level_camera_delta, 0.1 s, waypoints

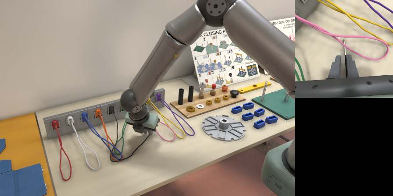R 1 584 778, 21 86 46, 91 0 -42, 13. Camera 606, 0 49 87, 100 0 0

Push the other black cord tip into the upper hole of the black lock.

R510502516500500500500
